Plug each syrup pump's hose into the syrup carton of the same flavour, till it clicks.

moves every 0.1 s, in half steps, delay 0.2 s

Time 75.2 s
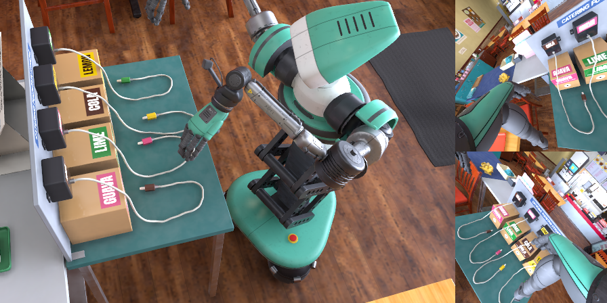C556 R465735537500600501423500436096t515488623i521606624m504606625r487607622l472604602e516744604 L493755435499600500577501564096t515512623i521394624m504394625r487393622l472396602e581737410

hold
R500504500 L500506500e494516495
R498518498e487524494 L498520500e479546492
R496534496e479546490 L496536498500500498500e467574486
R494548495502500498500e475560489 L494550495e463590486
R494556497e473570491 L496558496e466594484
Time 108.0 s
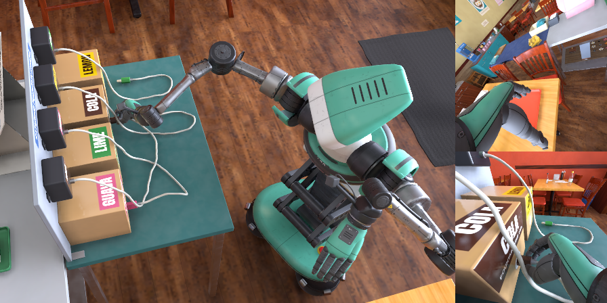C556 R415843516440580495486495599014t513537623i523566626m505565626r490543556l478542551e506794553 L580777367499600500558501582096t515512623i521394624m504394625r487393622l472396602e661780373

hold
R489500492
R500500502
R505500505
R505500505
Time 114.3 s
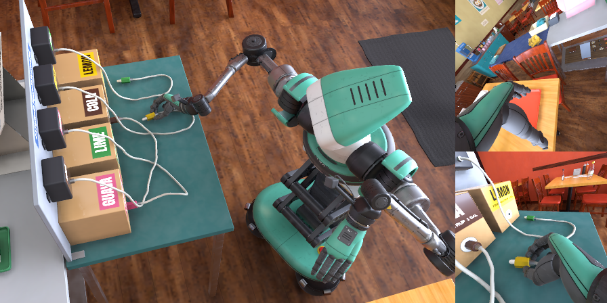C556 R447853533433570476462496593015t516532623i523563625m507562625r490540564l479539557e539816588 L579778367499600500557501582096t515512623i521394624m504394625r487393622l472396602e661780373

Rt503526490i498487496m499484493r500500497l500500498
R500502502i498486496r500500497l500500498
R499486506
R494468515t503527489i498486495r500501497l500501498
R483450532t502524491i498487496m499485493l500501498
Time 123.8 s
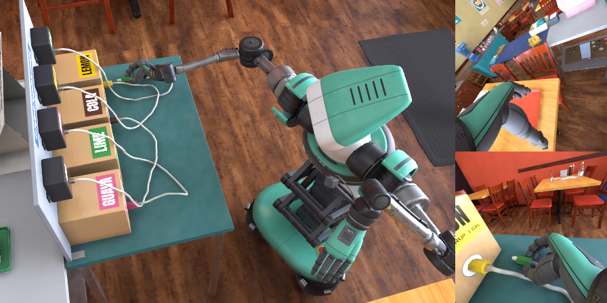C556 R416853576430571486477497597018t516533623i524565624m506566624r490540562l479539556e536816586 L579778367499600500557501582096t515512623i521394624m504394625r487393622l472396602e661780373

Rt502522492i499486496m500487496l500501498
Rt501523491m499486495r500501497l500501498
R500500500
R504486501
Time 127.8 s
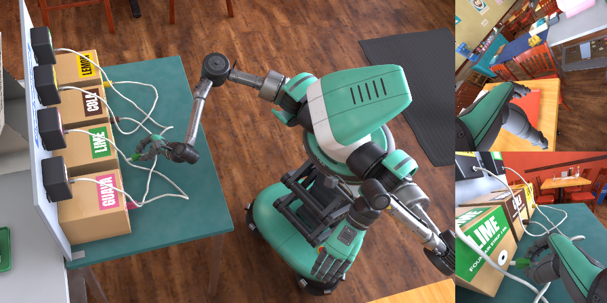C556 R440843479431571485476497597014t512532624i524561626m506563626r490543556l478542551e502796541 L579778367499600500557501582096t515512623i521394624m504394625r487393622l472396602e661780373

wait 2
R500498500500504500500
R500500500500510500500
R498500498502516500500e496490473
R496500497502518500500
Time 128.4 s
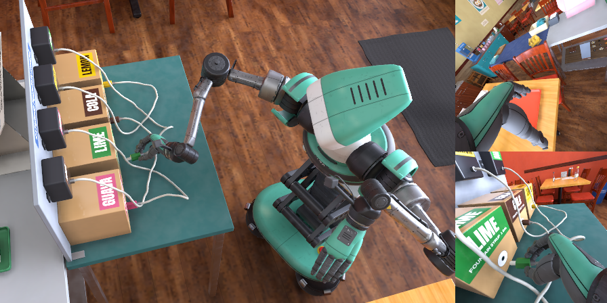C556 R440843479431571486477497597014t512532624i524561626m506563626r490543556l478542551e502796540 L579778367499600500557501582096t515512623i521394624m504394625r487393622l472396602e661780373

R496498497500518500500
R496500499500514498500
R492500497500508498500
R484500496
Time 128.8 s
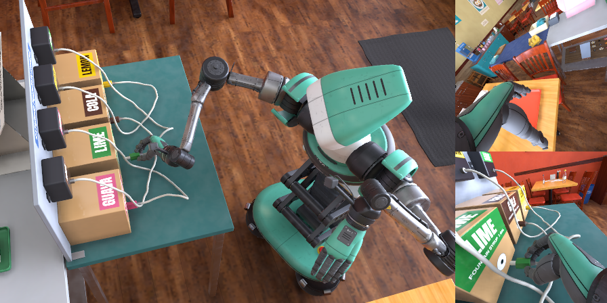C556 R439843479429570495489496599014t512532624i524561626m506563626r490543556l478542551e501795534 L579778367499600500557501582096t515512623i521394624m504394625r487393622l472396602e661780373

R481498495
R481498495
R481498493
R481498493
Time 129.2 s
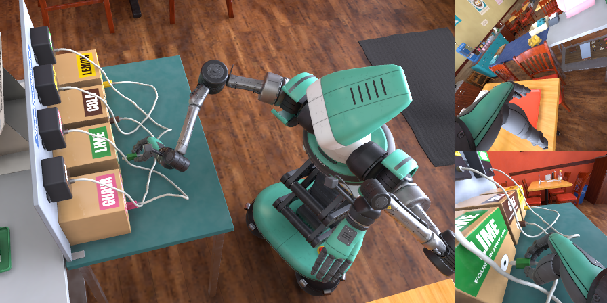C556 R436844478430571498493496600014t512532624i524561626m506563626r490543556l478542551e500795531 L579778367499600500557501582096t515512623i521394624m504394625r487393622l472396602e661780373

R481498491
R481500489500500502500
R482500487t506522492m500487494
R478500485t507524491i497488496m500486494
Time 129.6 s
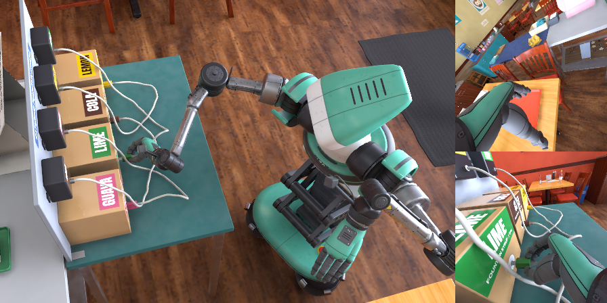C556 R432843477430571498493496600014t512532624i524561626m506563626r490543556l478542551e500795528 L579778367499600500557501582096t515512623i521394624m504394625r487393622l472396602e661780373

R476500482t506527490i497486495m500484493
R473500480t506527489i497485494
R467502477498496502500
R469502477i497484494
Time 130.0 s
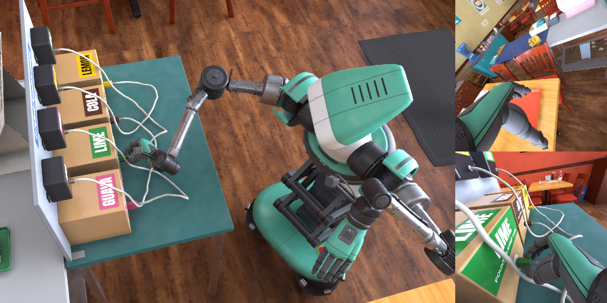C556 R430843475430571499494495600014t512534624i524562626m506564626r490543556l478542551e500795524 L580777367499600500558501582096t515512623i521394624m504394625r487393622l472396602e661780373

R473500480
Rt507522492i497485495m500482494
hold
Rt508524491i497484495m500480493
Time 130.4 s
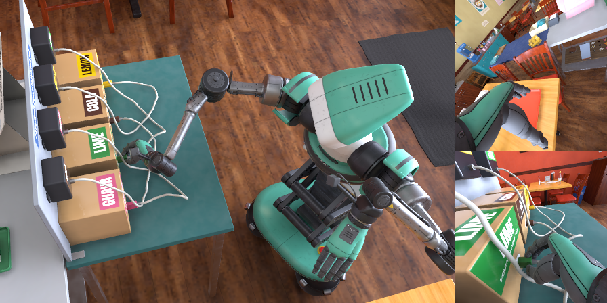C556 R428843474430572500495495600013t510536623i524562626m506566626r490543556l478542551e500796521 L580777368499600500558501582096t515512623i521394624m504394625r487393622l472396602e661780373

hold
hold
hold
hold
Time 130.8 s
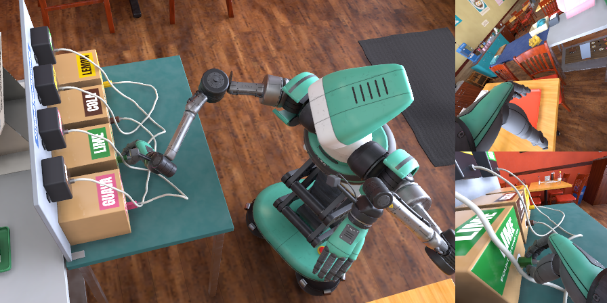C556 R428843474430572500495495600013t510537623i524563626m505567626r490543556l478542551e500796521 L580777367499600500557501582096t515512623i521394624m504394625r487393622l472396602e661780373

hold
R486502496
R497502506
R502502510t507522491m500482493
R504502511
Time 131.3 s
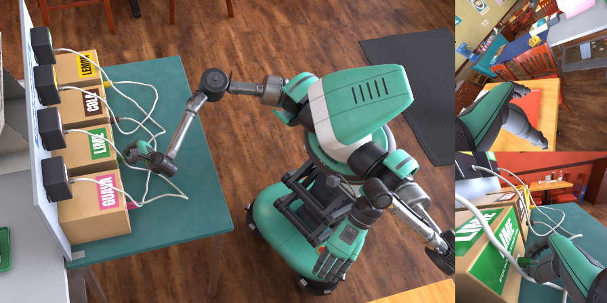C556 R429843474430571499494496600013t510535624i524562626m506565626r490543556l478542551e500796522 L580777367499600500557501582096t515512623i521394624m504394625r487393622l472396602e661780373

R505502509t506526490m499482493
Rt506526490m499484493
R503500505t506529488i497485494m499483492
Rm500483492
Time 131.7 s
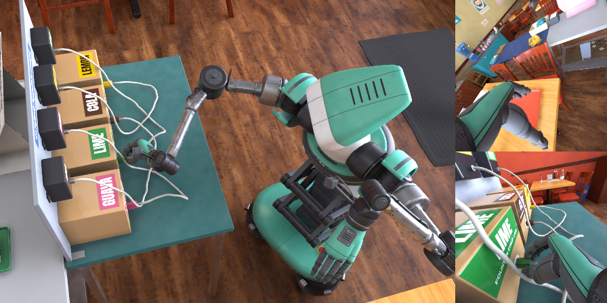C556 R429843475429571497492496600014t512533624i524560626m506562626r490543556l478542551e500795525 L579778366499600500557501582096t515512623i521394624m504394625r487393622l472396602e661780373

Rm500483492
R501500504t505520493i498492497m500490495r500499502l500499501
R499500504t504502498i499505499m500502498r500497504l501498505
R499500504t503490500i500513500m500511499r500498508
Rt503488500i501514500m501512499r500499505l500499504
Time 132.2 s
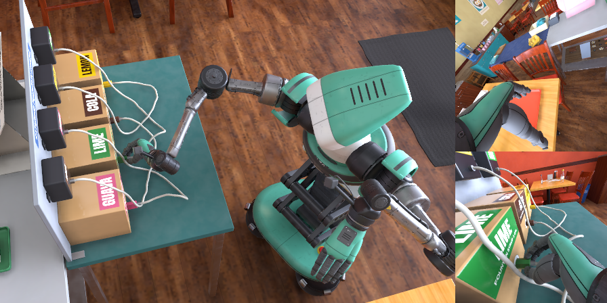C556 R429843475429571497492496600014t512532624i524559625m506562626r490543557l478541551e500795526 L579778367499600500557501582096t515512623i521394624m504394625r487393622l472396602e661780373

Rt503487500i500512500m500511500r500500503
R502498502t501493500i500504500m500504500r500500502l500500502
R512490504t500499500
R523478505m500499500r500500502
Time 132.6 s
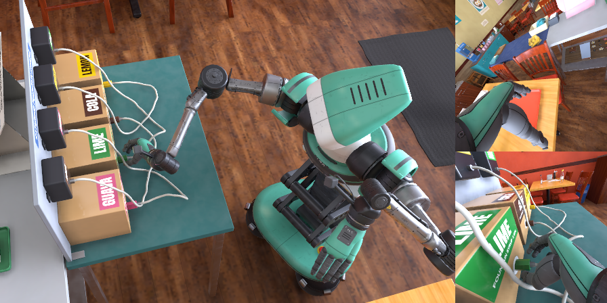C556 R429843476429571497492496600041t515519624i524575625m506575625r490541563l478539557e500795526 L579778367499600500558501582096t515512623i521394624m504394625r487393622l472396602e661780373

R541462512r500500502l500500502
R556448518
R565434522e510472542
R570424520l501500501e517454537 Le500500500
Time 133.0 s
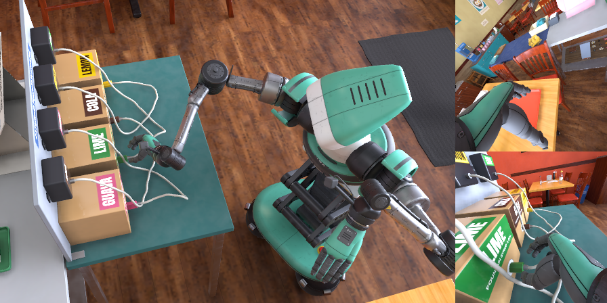C556 R435838478429571497492497600039t515520624i524574625m506574625r490541565l478539559e500794530 L579778367499600500557501582096t515512623i521394624m504394625r487393622l472396602e661780373

R570418518e524430528
R566416518e535410521
R560420517e540412518
R552426516e540424514
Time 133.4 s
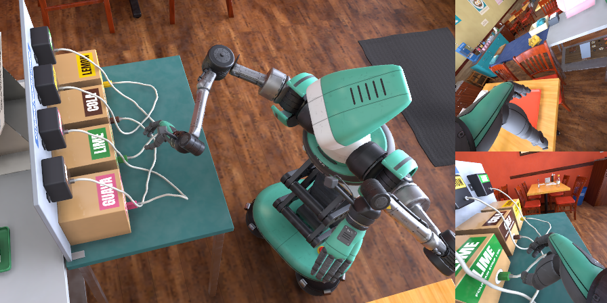C556 R451819482429570497492497600039t515520624i524574625m506574625r490541566l479539560e506779539 L579778367499600500557501582096t515512623i521394624m504394625r487393622l472396602e661780373

R541442512e535442509
R527460508e525462506
R514480504e514480502
R504492501500500498500
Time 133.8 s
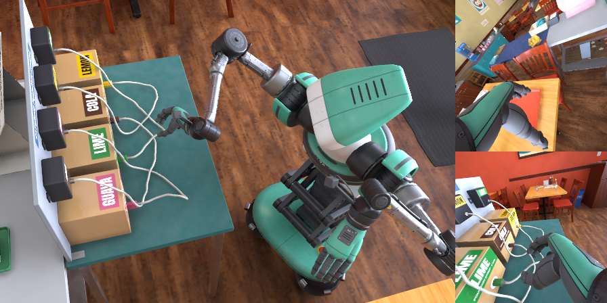C556 R460807485429570497492497600039t515520624i524574625m506574625r490541566l479539560e512768542 L579778367499600500557501582096t515512623i521394624m504394625r487393622l472396602e661780373

hold
hold
hold
hold
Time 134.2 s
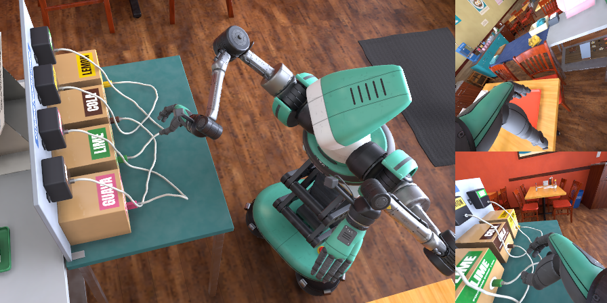C556 R461806485429571497492496600039t515520624i524574625m506574625r490541566l479539560e514766542 L579778367499600500558501582096t515512623i521394624m504394625r487393622l472396602e661780373

hold
hold
hold
hold
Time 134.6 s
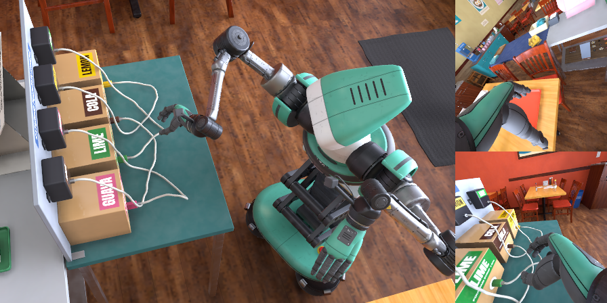C556 R461806485429571497492496600039t515520624i524574625m506574625r490541566l479539560e514766542 L579778367499600500557501582096t515512623i521394624m504394625r487393622l472396602e661780373

hold
hold
hold
hold
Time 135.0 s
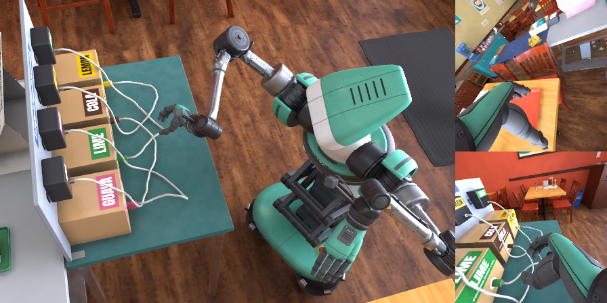C556 R461806485429571497492496600039t515520624i524574625m506574625r490541566l479539560e514766542 L579778367499600500557501582096t515512623i521394624m504394625r487393622l472396602e661780373

done
